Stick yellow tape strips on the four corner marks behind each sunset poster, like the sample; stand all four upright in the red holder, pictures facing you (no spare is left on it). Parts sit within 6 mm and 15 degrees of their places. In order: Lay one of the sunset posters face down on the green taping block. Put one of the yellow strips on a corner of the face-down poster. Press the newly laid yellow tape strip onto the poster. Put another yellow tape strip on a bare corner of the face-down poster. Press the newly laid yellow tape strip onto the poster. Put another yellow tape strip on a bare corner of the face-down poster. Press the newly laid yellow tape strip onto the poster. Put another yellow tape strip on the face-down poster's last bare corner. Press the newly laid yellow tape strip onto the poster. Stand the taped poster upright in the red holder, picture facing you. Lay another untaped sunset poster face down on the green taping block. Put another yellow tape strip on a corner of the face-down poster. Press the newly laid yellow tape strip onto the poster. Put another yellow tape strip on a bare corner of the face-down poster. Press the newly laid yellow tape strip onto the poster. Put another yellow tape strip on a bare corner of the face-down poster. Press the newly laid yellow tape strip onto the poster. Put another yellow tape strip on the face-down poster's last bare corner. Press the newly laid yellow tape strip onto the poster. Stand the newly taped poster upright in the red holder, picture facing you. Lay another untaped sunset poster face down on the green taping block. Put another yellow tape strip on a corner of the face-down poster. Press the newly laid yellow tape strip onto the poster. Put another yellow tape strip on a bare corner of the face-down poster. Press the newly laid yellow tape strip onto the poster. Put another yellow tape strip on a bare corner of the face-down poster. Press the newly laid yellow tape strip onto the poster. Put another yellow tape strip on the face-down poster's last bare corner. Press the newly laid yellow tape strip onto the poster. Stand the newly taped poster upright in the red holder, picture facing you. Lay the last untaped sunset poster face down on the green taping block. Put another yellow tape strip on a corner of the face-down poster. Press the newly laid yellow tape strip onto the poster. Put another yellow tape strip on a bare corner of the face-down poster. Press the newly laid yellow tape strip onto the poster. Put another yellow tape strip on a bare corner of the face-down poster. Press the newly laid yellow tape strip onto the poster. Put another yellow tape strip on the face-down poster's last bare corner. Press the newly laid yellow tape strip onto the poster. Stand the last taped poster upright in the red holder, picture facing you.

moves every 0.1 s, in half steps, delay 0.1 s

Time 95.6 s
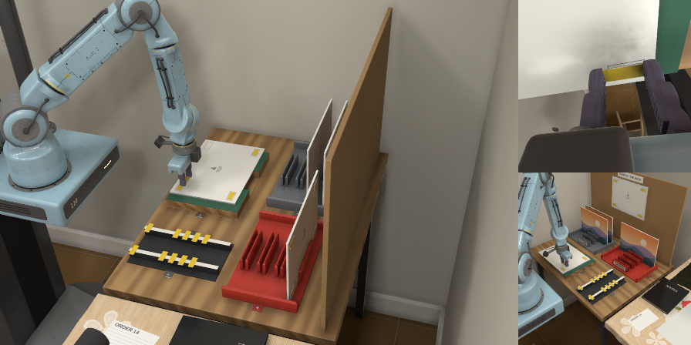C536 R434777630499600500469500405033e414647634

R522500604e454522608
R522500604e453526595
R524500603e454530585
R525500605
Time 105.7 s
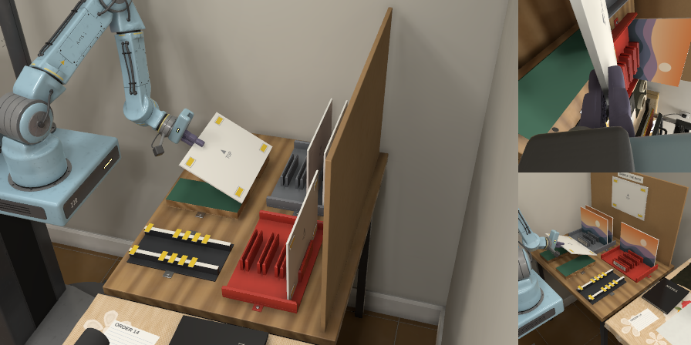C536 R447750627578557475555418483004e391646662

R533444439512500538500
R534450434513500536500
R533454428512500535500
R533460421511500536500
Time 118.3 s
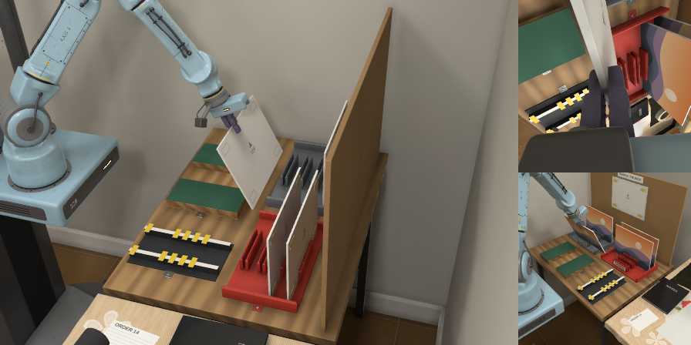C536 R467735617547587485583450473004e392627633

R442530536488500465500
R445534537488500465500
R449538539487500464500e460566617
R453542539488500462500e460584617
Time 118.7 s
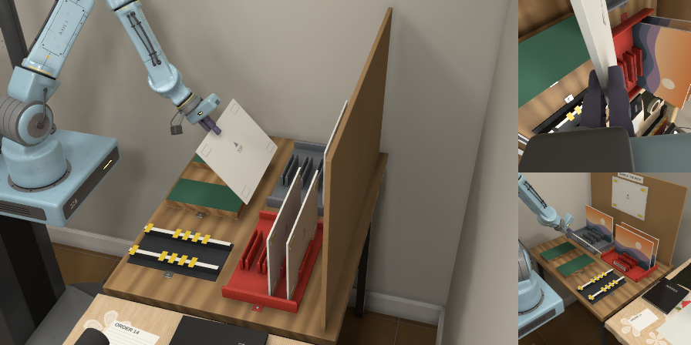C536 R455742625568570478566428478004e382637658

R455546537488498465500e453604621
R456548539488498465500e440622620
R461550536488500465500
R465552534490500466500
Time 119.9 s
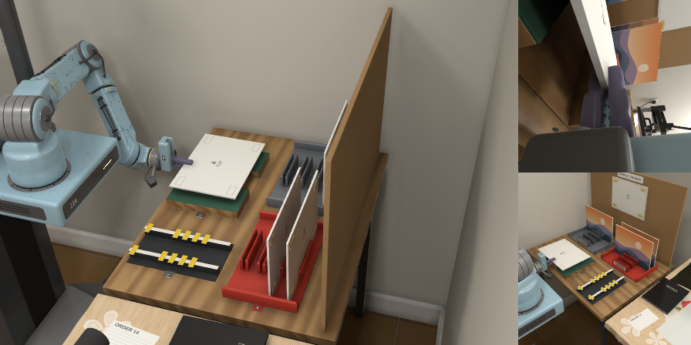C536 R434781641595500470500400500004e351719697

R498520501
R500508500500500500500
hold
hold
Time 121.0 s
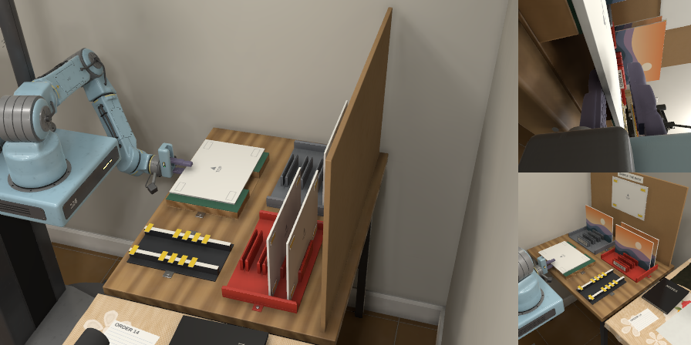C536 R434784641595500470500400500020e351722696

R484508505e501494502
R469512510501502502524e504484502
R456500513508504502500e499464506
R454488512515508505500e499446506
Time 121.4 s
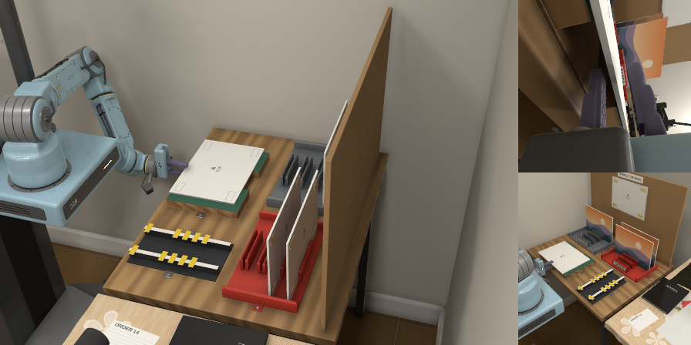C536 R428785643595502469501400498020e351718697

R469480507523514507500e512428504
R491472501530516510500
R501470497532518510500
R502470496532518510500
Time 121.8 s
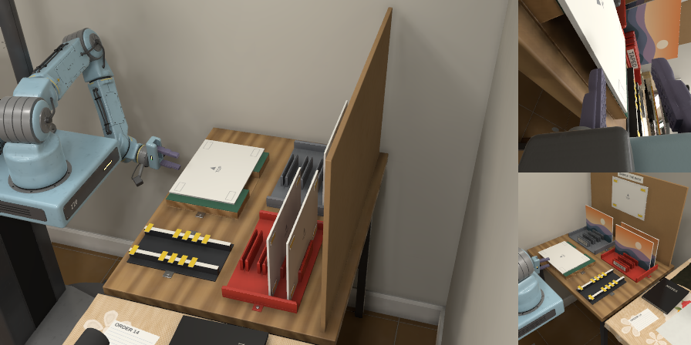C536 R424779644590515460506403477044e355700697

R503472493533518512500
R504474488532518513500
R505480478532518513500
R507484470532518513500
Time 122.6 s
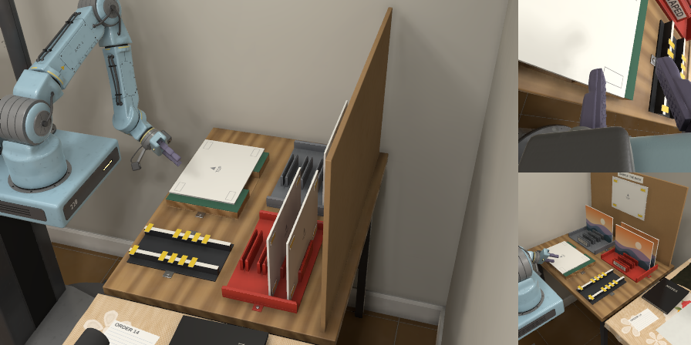C536 R427771632571554454512427432044e380667681

R509490454531518516500
R511490453531518516500
R510490451531518516500
R511492450529516517500
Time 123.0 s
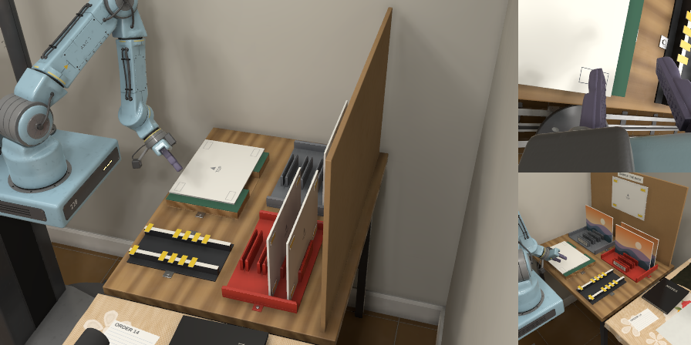C536 R429769622557572460508447416044e396654662

R512494443529518517500
R515496437529520517500
R516500427528518518500e555464373
R518504416528520518500e547476379
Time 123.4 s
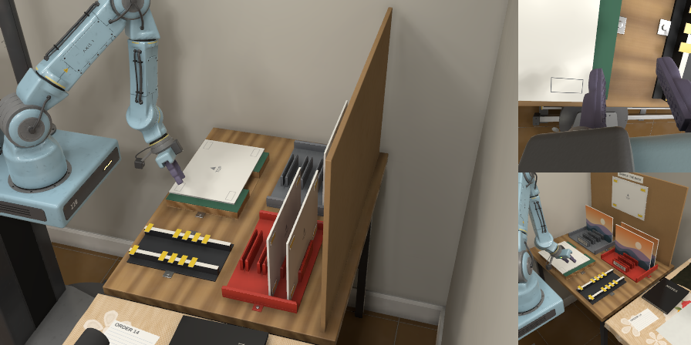C536 R432769608542586471501468405044e410644635

R521510405526520519500e542486382
R523514401523518521500e536494376
R523514401519518519500e529498369
R521516402516516518500
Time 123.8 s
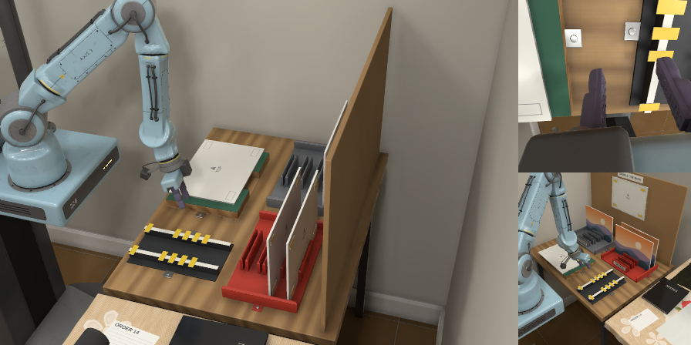C536 R437771586524595482490484402044e418642608

R521518402516516518500
R524518398516518518500
R524518398518518517500
R522518399518518517500
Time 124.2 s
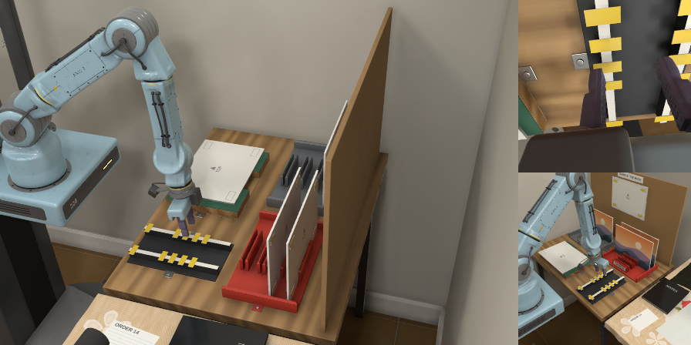C536 R442776565509599492478494403044e419646578

R519514413514516515500
R515510437509512511500
R509506466506506506500
R503502486
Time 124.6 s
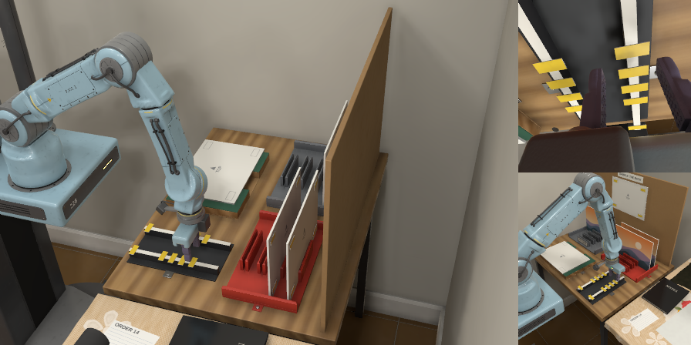C536 R445778550500600500470500405044e418651562

hold
hold
R497518499
R494532499
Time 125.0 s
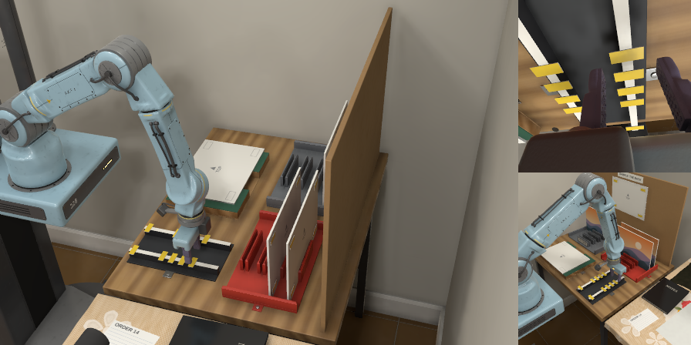C536 R445779550500600500470500405044e418652561

R497534499
R497526499
R497516499
R498504497
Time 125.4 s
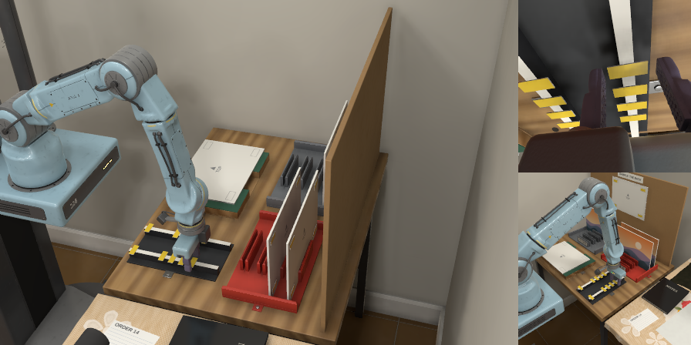C536 R444785549500600500470500405044e420657560

hold
hold
R500500500500500500487
hold
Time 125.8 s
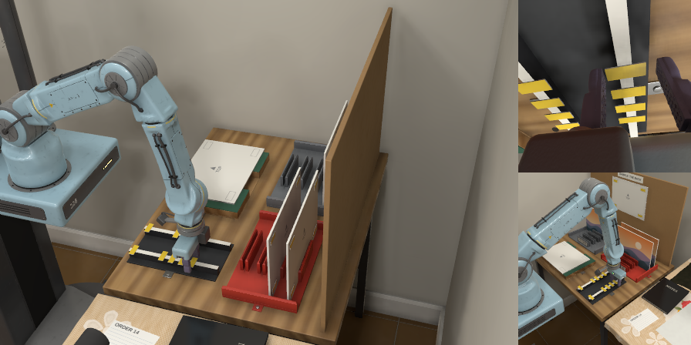C536 R444785549500600500470500405042e420657560

hold
hold
R502496503500500500496
R502478503
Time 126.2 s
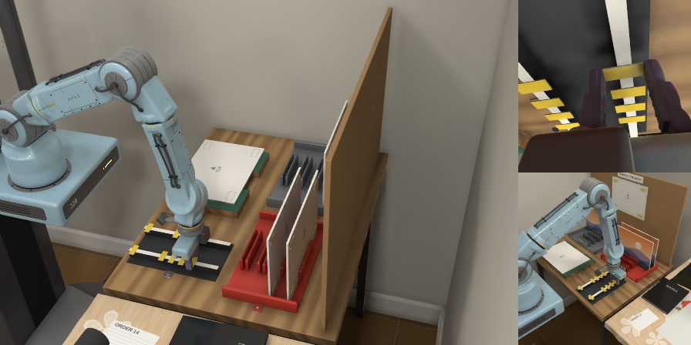C536 R444785549500600500470500405033e420656560

R502458511
R513462544
R527476577
R532490596
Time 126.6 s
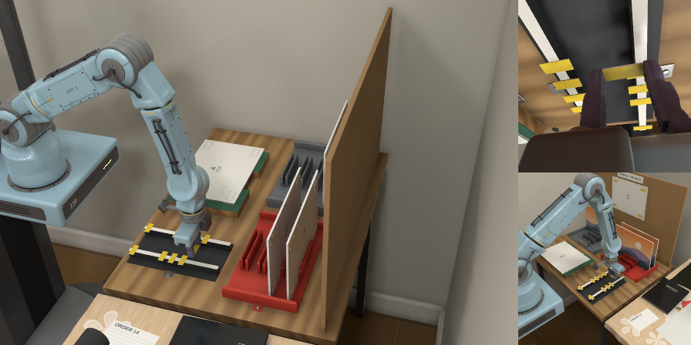C536 R447777558500600500470500405033e420650568

R533496602
R535500601
R535500601
R533500602
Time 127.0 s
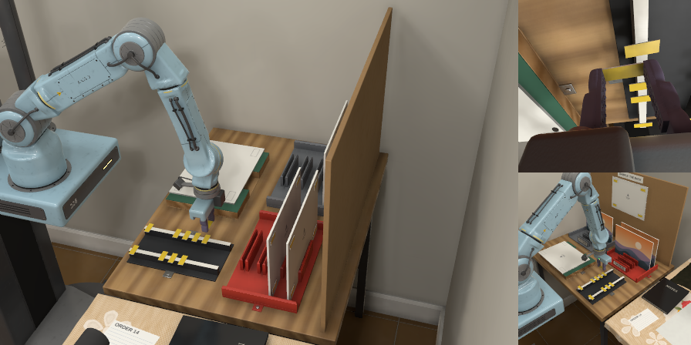C536 R455777581500600500470500405033e424651587

R532500600
R535500601
R533500602
R533500602
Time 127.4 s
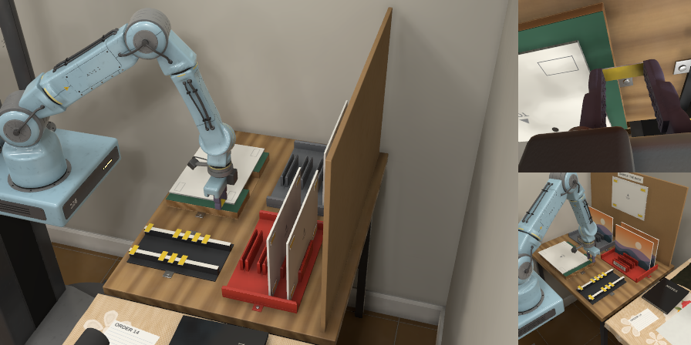C536 R462777603500600500469500405033e425653605

R534500599
R533500602
R533500602
R533500602
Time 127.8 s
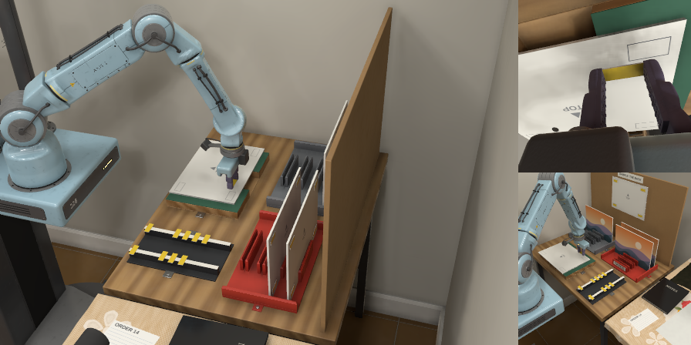C536 R470777628500600499470500405033e425657621

R533500602
R533500602
R533500602
R534500599502500499500
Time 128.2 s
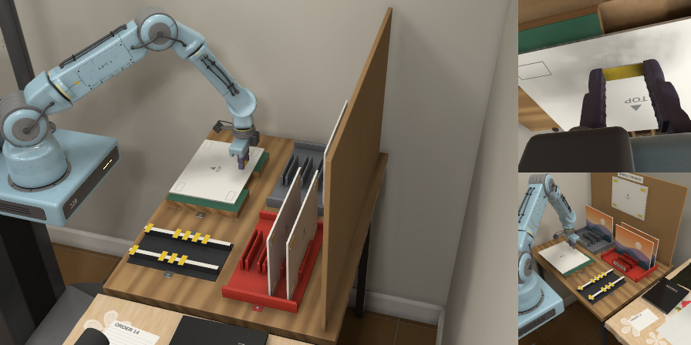C536 R477777648500600499469499405033e424665635

R532500596
R526500580
R519500557
R511500529
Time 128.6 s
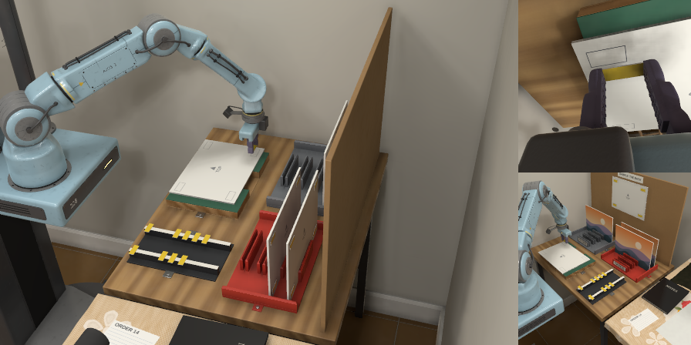C536 R483777665500600500469500405033e423674644

hold
hold
hold
R499512498
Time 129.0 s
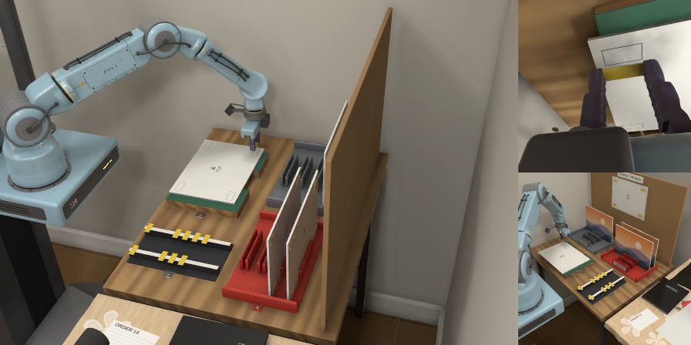C536 R483777666501600500470500405033e423675645

R497524499
R497528499
R499522498
R499512498
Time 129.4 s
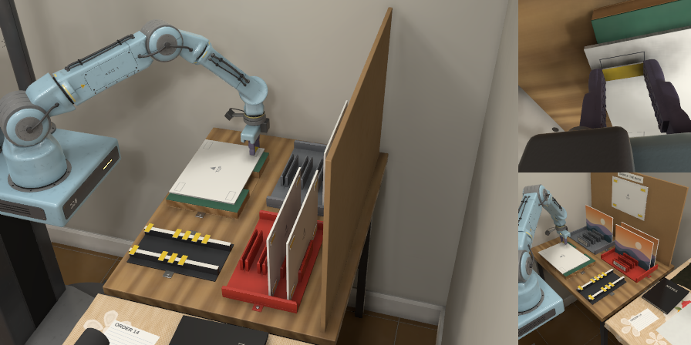C536 R483782666501600500470500405033e424678645

R500506500501500502510
R500502500500500500505
hold
R500500500500500500500
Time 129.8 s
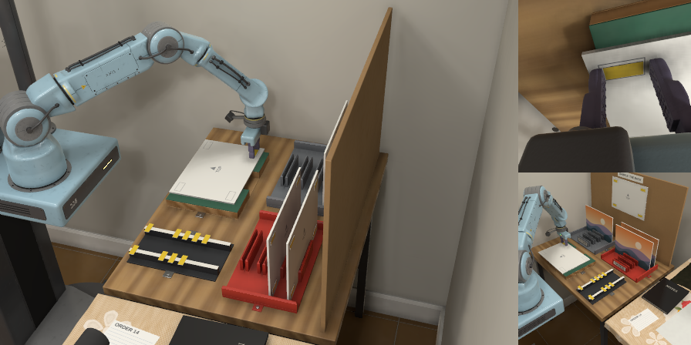C536 R483783666500600500470500405038e424679645

R500498500500500500506
R501494502
R500490500
R495494480
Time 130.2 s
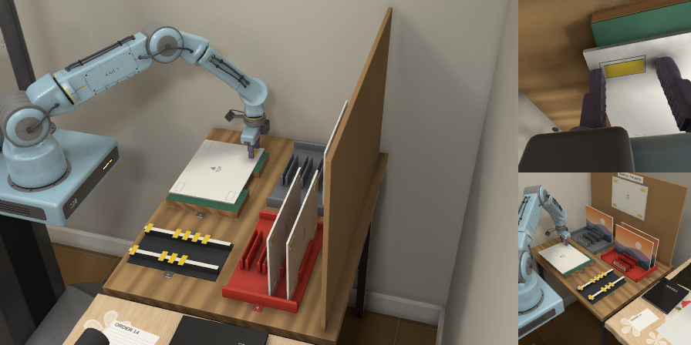C536 R483782666501600500470500405044e424678645

R490498461
R494502471
R498508489
R500516500
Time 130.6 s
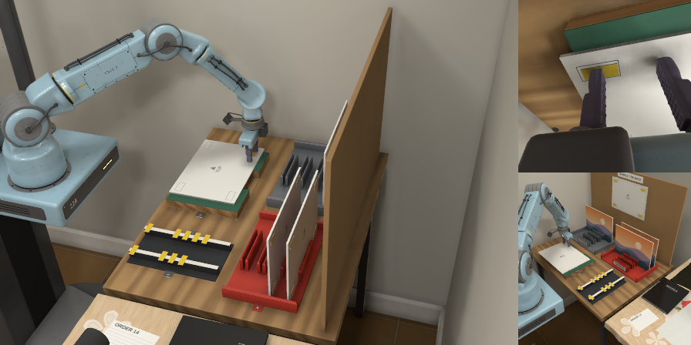C536 R481782661501600500470500405044e424675642

R500520500
R500518500
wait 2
R500494496
R495474484
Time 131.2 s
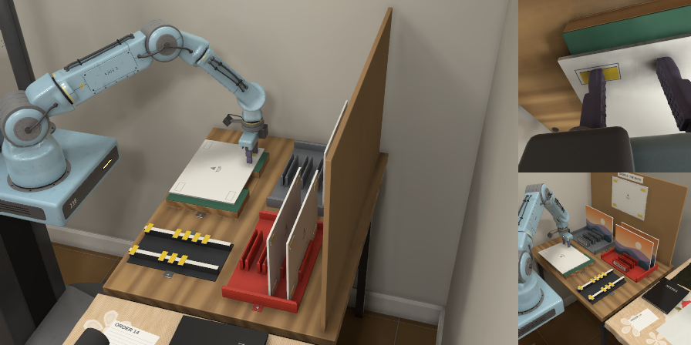C536 R481783661501600500470501405044e425675642

R483470447
R471480412
R468494395
R467498394
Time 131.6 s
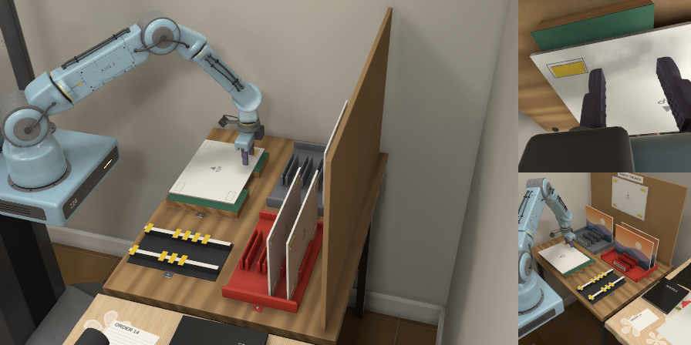C536 R477778647501600500470500405044e425664632

R467500394
R467500394
R466500392
R464500393
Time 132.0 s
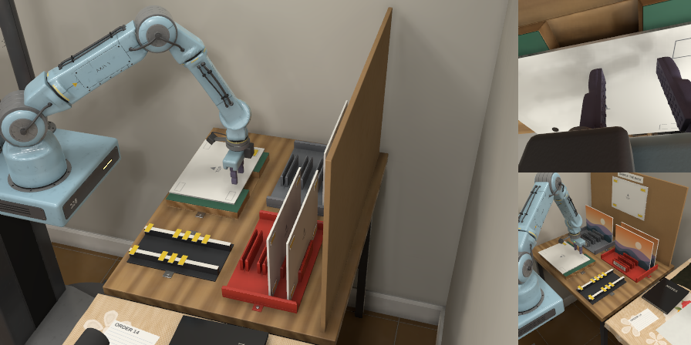C536 R469778623501600500470501405044e426657617

R464500393
R467500394
R467500394498500501500
R467500394
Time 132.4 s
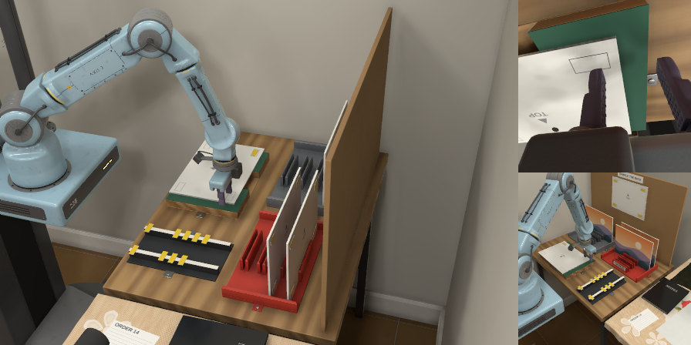C536 R461778600500600500470500405044e426653599

R467500394
R467500398
R471500416
R481500439
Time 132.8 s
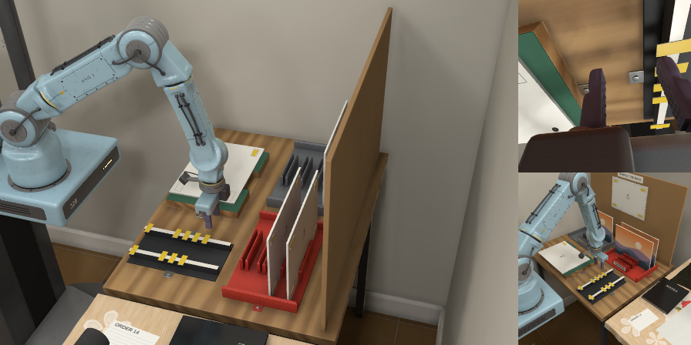C536 R453778575500600500470500405044e424651582

R489500467
hold
hold
hold
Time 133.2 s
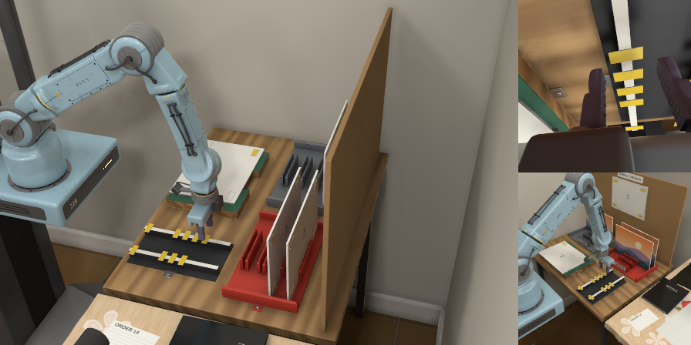C536 R452778571500600500470500405044e423651579

R499516498
R496532498
R496536498
R499526498
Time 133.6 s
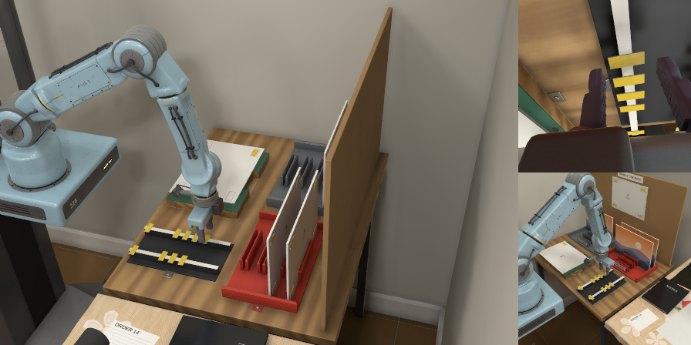C536 R451782571500600500470500405044e425655578

R499514498
R499504498
R499500498
R499500498500500500487
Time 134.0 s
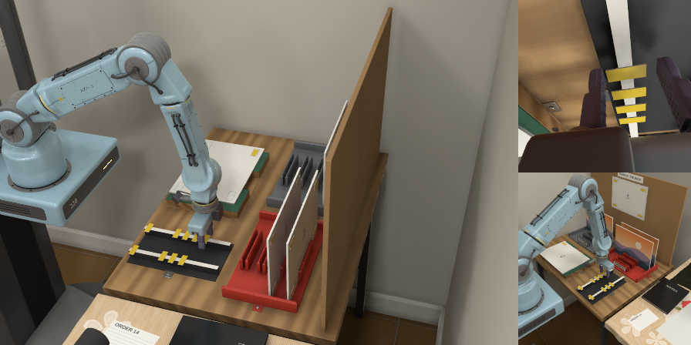C536 R451785570500600500470500405044e426657577

hold
hold
hold
R501500502500500500496
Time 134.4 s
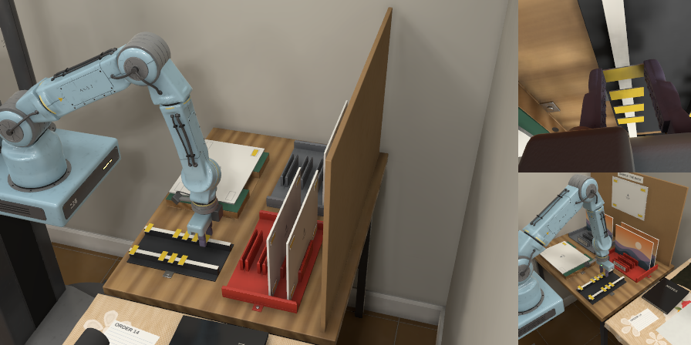C536 R451785570500600500470500405034e426657577

hold
R500496500
R501480502
R503464508
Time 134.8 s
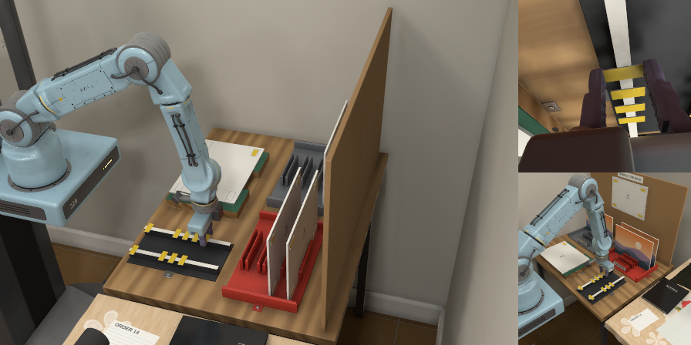C536 R451783570500600500470500405033e425655577

R510462534
R520472563
R529486584
R532494589
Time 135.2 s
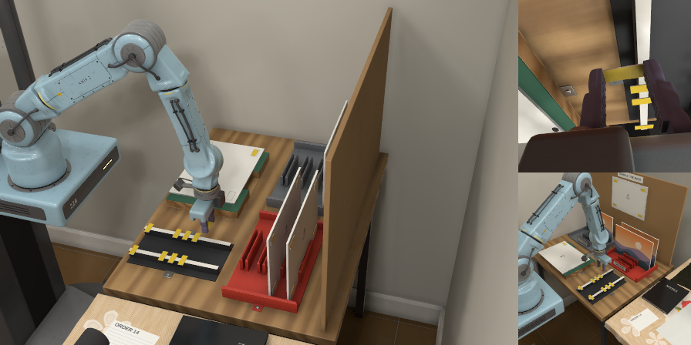C536 R454777580500600500470500405033e424651588

R532500589
R530500590
R530500590
R529500584
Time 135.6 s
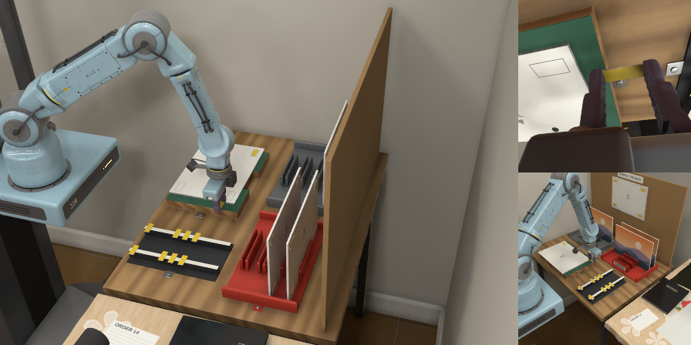C536 R461777600500600500470500405033e426653604

R523500568
R516500549
R509500525
hold
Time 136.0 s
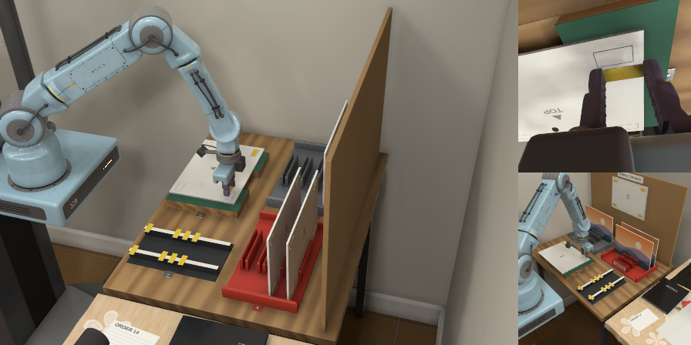C536 R466777613500600500470500405033e426655613

hold
hold
hold
R500512500
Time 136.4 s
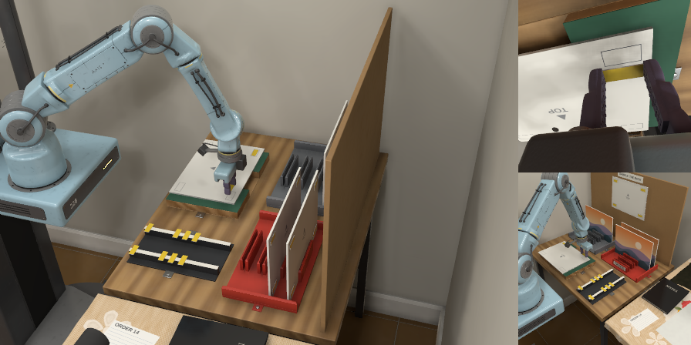C536 R466777613500600500470500405033e426655612

R497524499
R498526501
R500520500
R500514500
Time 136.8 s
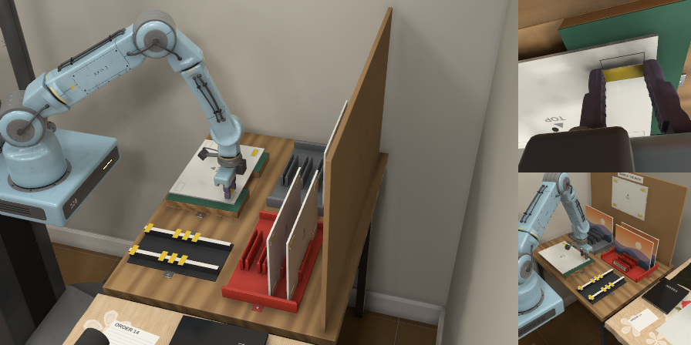C536 R466782613500600500470500405033e428659612

R500506500500502500510
R500500500500502500505
hold
hold
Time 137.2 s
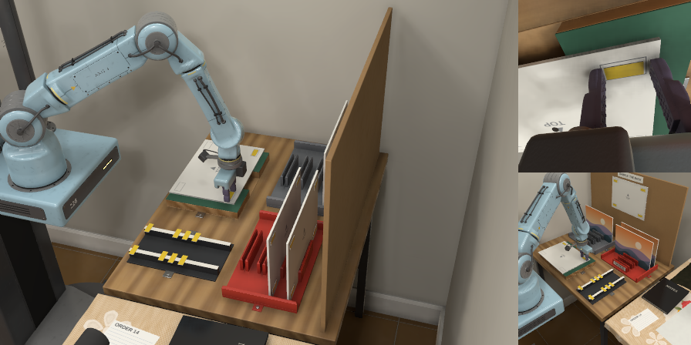C536 R466782613500600500469500405038e428659613

R500500500500498500506
R500494500
R499490498
R495492480
R488498462
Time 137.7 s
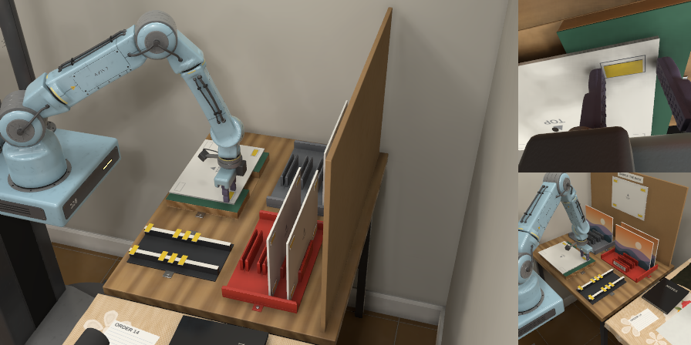C536 R465781613500600500470500405044e427658611

R491504470
R496510490
R500518500
R500520500
